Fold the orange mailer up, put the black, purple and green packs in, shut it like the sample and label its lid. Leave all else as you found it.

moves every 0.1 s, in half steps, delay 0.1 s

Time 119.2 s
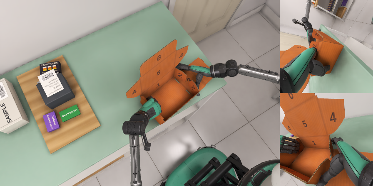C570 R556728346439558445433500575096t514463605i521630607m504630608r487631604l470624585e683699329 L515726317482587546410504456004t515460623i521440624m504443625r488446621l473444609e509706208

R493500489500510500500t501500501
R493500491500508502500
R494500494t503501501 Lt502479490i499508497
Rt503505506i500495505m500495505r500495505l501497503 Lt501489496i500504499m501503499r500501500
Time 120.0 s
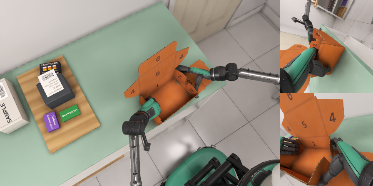C570 R555728345437557448436500577096t513466608i521626610m504626610r487626609l471619590e683699329 L515726317481587546410504456012t515468625i521439625m504443625r487445621l473443609e509706208

Rr500498501 Lt501498499i500497500m500497500r500496500l500496500
Rt501515509i499493504m500498502r500498501 Lt501495498
Rt501513508r500498501l500499502 Lt501493498
R496502500t501507505i499497502 Lt501491498
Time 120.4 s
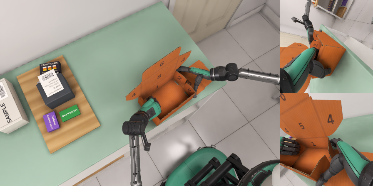C570 R555728344437557448436500577096t514472613i522621613m504623613r488623611l471620590e683699329 L515725317481587547410504456020t514472625i521436625m504440625r487441621l473439609e509706208

R494502500t501501501i499500500m500502500r500499501 Lt502490497
R494502498t502501500i499501500 Lt502488497
Rl500501499 Lt502487497
Rt503501500m500501499 Lt502487496i501501500
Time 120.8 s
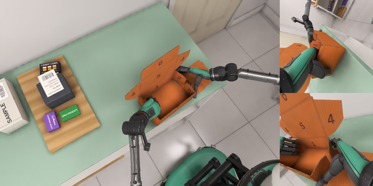C570 R554728344437557448437500577096t513469610i521624611m504624613r488622612l472617593e683699329 L514726317481587546410504456019t514471624i521435625m504439625r487441621l473439609e509706208

Lt502486496
Ri500498501 Lt502486496i500502500
R496502498500502500500 Lt502485496
Lt502485495
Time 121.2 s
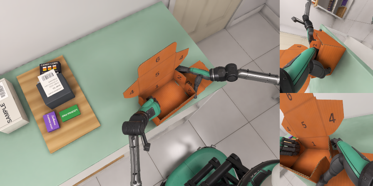C570 R554728344436557448437500578096t513467609i520625611m504625612r488622612l472617592e683699329 L514726317481587546410504456017t515469624i522436625m504439625r487441621l473439609e509706207

Rt502504503 Lt502485495i500502499
Lt502484495
R496500498500502500500 Lt502484495
R496500496500504500500 Lt502484495
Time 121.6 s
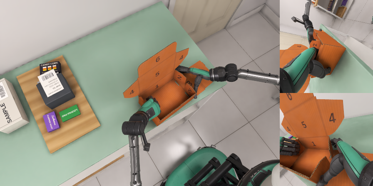C570 R554728344436557449437500578096t513466609i520625611m504625612r488622612l472617592e683699329 L514726317481587546410504456015t515468624i522436624m504439625r487441621l473439609e509706207

R494498494500506500500t503505504 Lt502484495
R495498492500506500500e500498500 Lt502483495
R495498492500506500500e500498500
Ri501499501 Lt502482494
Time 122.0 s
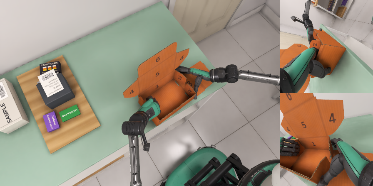C570 R554728344435558450439500579096t511467609i520624611m504625612r488622612l472617592e683698329 L514726317481587546410504456016t515468624i522436624m504439625r487441621l473439609e509706207

Rt506505503
Lt503481494i499502500
Lt503481493
Rt507506505i500498501r500499501 Lt503480493
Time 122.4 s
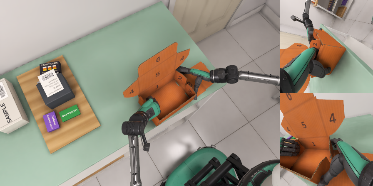C570 R554728343435557450439500580096t511466608i520625611m504625612r488622612l472617592e683698329 L514726317481587546410504456015t515468624i521436625m504439625r487441621l473439609e509706207

hold
Rt507507505i500499500
Rt507506504 Lt504480492
Rt504503502
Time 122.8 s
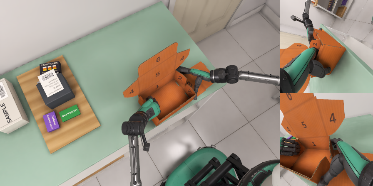C570 R554728343435558450439500579096t511466609i520624611m504625612r488621613l472617592e683698329 L514726317481587546410504456014t514467624i521437625m504439625r487441621l473439609e509706207

Rt500500501i500500501l500501500
Rt500500499i500501499m500501499r500501499l500501499 Lt504480493i501502499
Rt501499498i500502498m500502498r500503498l500502498
Rt502498497i501503497m500503497r500504497
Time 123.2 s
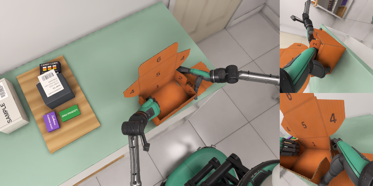C570 R554727343435557450439500579096t508464606i520626610m504626611r488622612l471619591e683698329 L514726317481587546410504456012t515465623i522437624m504439625r487441621l473439609e509706207

Rt503499499m500502498l500502498
Rt504499500r500501499l500501499 Li500501500
Rt506499501
Rt508505507i501496504m500497504r500494504l501495505 Lt503484494i499501500
R496502498t508512511i501490509m500491509
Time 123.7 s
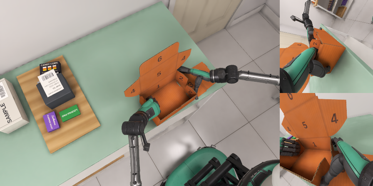C570 R554727343435558450439500579096t508463605i521628609m504627610r488624611l471619590e683698329 L514726317481587546410504456011t515464623i522437625m504439625r487441621l473439609e509706207

R496502498i500489509m500490509r500495504 Lt503484494
Rt506512510i500501499m500495504r500497502 Lt503484494
Ri500495502m500500499r500497502l500498502
R494504498t506505503i499494503m500501499
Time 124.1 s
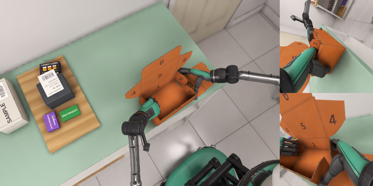C570 R555727343436558450439500579096t509468612i521624612m504621616r488617615l472614595e684698329 L514726317481587546410504456014t515467624i521437625m504439625r487441621l473439609e509706207

Rt505502500i500492505m500499500 Li500501500
Ri500493504m500497501
Ri500495503m500499500 Li500501499
Rt504505504
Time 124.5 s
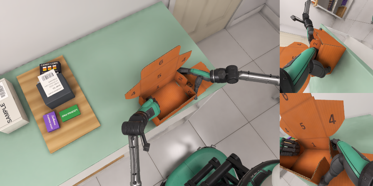C570 R554728343435557451440500580096t510465608i521622614m504619617r488616616l472613596e684698329 L514726317481587546410504456014t516466624i521436625m504439625r487441621l473439609e509706207

Lt502482493
hold
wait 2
L508498503500494498500t500497499i500496501m500505500r500504501l500505500
L504498504500484498500t500500501
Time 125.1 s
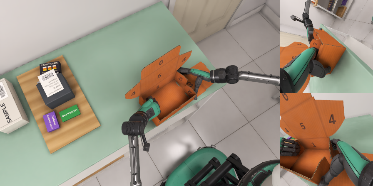C570 R554727343435557450440500580096t509466609i521622614m504619616r488616616l472613596e684698329 L514726317481587546410504456014t516466623i521436624m504439625r487441621l473439609e509706207

L500498504500480500500m501500500r500500501l500499500
L496498504502480500500t501490498i500502500r500498500
L496500502502486500500t502483495i500505499m500499499
Rt501504502i500497502 Lt502482494i500507498m500502498
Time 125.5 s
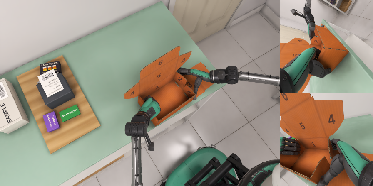C570 R554728343434557451440500580096t512467609i522622614m504619616r488616616l472613596e683699329 L513725318475586544417505444018t515470625i521434625m504439626r487441622l473440609e509707205

L502508500504498504500r500501499
L506514500510500507500t503486496m500504499r501504498l500501500
L506518498511502507500
L506522500508502505500m500502500
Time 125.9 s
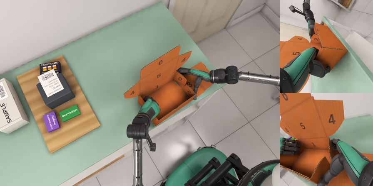C570 R554728343434557451440500580096t511467609i521623614m504619616r488616616l472613596e683698329 L512727317471583548418504443008t513464623i521440623m504442624r488443621l472440609e510708202

L506524502r500501500
Rt500504503i502496502 L506522502t505488496
L506526502t503488496m500502499
L506528502
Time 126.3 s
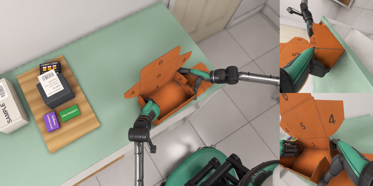C570 R554728343434557451440500580096t510467609i521623614m504619616r488616616l472613596e683698329 L512728317470582549418504443008t513464623i521440623m504443624r488443621l472440609e510709202

L504532502500502500500
L504536502m500501500
hold
hold
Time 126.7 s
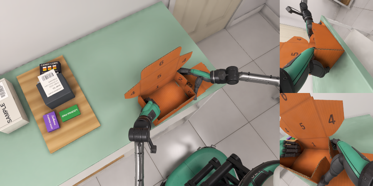C570 R554727343434557451440500580096t510467609i522622614m504619616r488616616l472613596e683699329 L513729317470582548418504442008t511465623i521440623m504444624r488443621l472440609e510709202

hold
Rt500502501i501498501 Lt506482494i499504500m500502499r500501500
Rt501500500i500501500 Lt506480493i499505499m500503499
Rt500499499i500502499m500501499r500501499l500501499
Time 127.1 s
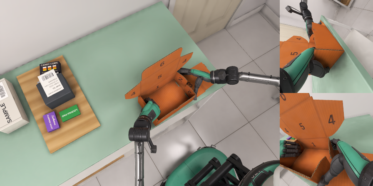C570 R554728343434557451440500580096t510467609i522622614m504619616r488616616l472613596e683699329 L513729317470583548418504442007t511465623i521442623m504444624r488443621l472440609e510709202

Rt500498498i500502498m500502498r500502498l500502498 Li500502499
Rt500498498i500502498m500503498r500503498l500503497
Rt500498498i500503497m500504497r500504498l500504496
Rt503499499i500506495m500508494r500509493l498508493
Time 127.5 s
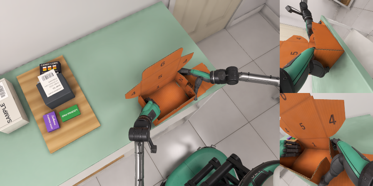C570 R554728342434557451440500580096t509464606i522625611m504622614r488619614l473614595e683699329 L513729317470583548418504442005t511464623i520444622m504444624r488443621l472440609e510709202

Rt505499499m500508494r500511491l497510490
Rt506499500r500508493l498508492
Rt506500500i499501499r500505496
R502500506t506500501l499503496
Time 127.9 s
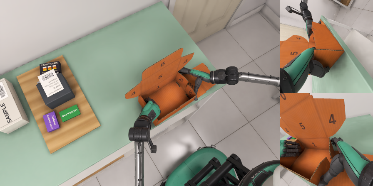C570 R554728342434557451440500580096t513463605i522630607m504630608r488629606l470622587e683699329 L513729317471583548418504443005t511464623i520443622m504444624r488443621l472440609e510709202

R511500513 L502530504
R524498522t504501501 L500522504500502500500
R538498531t501501500 L498512506496502498500
R552492532t498506506i500493506m500495505r500494505l502494506 L495500508494504496500
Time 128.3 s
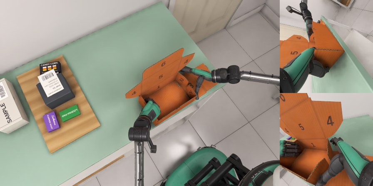C570 R558727345434557451440500580096t518463606i521630607m504630608r488631605l470623586e687696328 L513729317471584547418504443005t511463623i520443623m504443625r488442622l472440609e510708203

R566484527t497511509i500488510m500489509r500489509l502489511 L493488510494504494500m501504498
R577474516504498502500t497511509i500487510m500488510r500488510l501488511 L496484504494506494500t506481493i500504499m501506497r500503499l500502500
R582468504512494505500t499509506i500486509m500487509r500488509l500489509 L500484498498508498500i500506498m501507497
R577468494519488510500t500506504i500486508m500488508r500487508l500489507 L505492492500512500500t504482493i500507498
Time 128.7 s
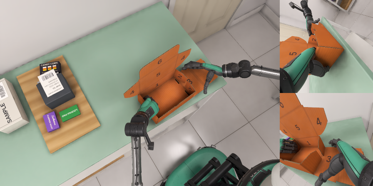C570 R574723350434558452439496579096t515475616i521616618m504618619r488618615l472608599e700687324 L512727318476587544416504446005t513461623i521441623m504442625r488443621l472441609e509707207

R567474489525484512500t500505503i500488507m500487507r500487506l500489506 L507496492502516500500
R549482490525484512500t500504502i500489505m500488504r500487504l500491505 L504498494502514498500t503482493
R529490494517490507500t500505503i500489503m500488502r500489502l500496502 L504500496500508498500
R514496497510494505500t500508504i500490501m500489500r500489501 L502500498500504500500
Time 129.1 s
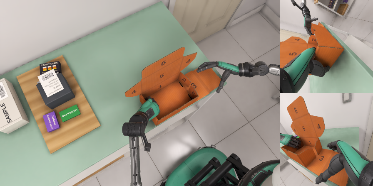C570 R584718348434561456433480572096t515480619i521603625m504604625r488604621l472598606e708678319 L513726317480586546411505454005t512462623i521442624m505442625r487443622l472442609e509707207

R510496497506496504500t500508504i500489500m500488500r500488500l500495502 L500500498500504500500
R512496497506496504500t500512504i500490500m500488500r500489500l500493503
R512496497506496502500t500511502i500489500m500488500r500489500l500489502 L502500498
R510496497506496502500t500509501i500489500m500489500r500490500l500495501 L502500498500502500500
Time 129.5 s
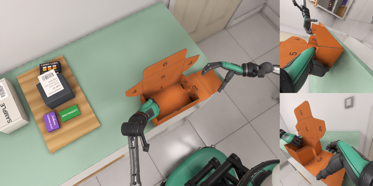C570 R587718348434561457432475569083t515491624i521589626m504589625r488590622l473590609e710675318 L513726317481586547410504456005t512462623i521442624m505442625r487443622l472442609e509707207

R505494492506494504500t500510500i500497500m500495500r500495500l500497500e506504494 L502500498500504500500
R505496490506492504500t500512500i500496500m500496500r500496500l499499499e507524490
R512498495506496502500t500512500e513530483 L502500498500502498500
R528492500512496505500t500507500i500500499m500499500e523548466 L502498498500502498500t501491497i500503499m500504499r500502500
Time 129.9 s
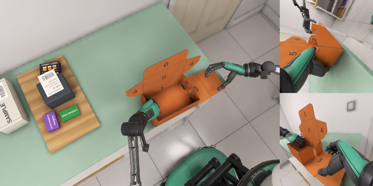C570 R588717346434561457430471565062t515505625i521582626m504581625r488582622l473584609e711678316 L514726317482587547410504457005t512462623i521442624m505442625r487443622l472442609e509707207

R546486496521490510500t500505500i500496500m500498500e531578442 Lt500501500i500501500m500501500r500501500
R557482494529484514500t500501500i501500500m500499500 L502486498i500499500m500499500r500499500l500499500
R555484492531482514500t500503500i500498500 L504466494498500500500t500501500i500498500m500498500r500498499l500498500
R541490493531482514500t500512499i500495499m500498499 L507436489494500498500t501500499i500497500m500497499r500497500l500497500
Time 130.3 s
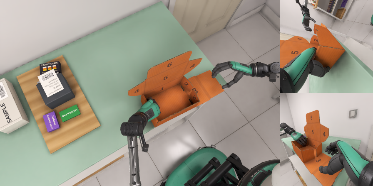C570 R597714346433563462428456554054t515511625i521579626m504580625r488581622l472583609e716693304 L514725316483587547409505458008t512465623i521441624m505442625r487442622l472441609e509706207

R524498496529484514500t500503500i500501500m500501500 L511410485490500495500t501501499i500496500m500497499r500497500l500497500
R512504497527484514500 L527410492488498495500t502507500i500493501m500493500r500492500l500492500
R508508499527484514500 L550432508486498495500t503509501l500492500
R508510499527484512500e484532495 L564476523485500493500i500496501m500495501l500492500
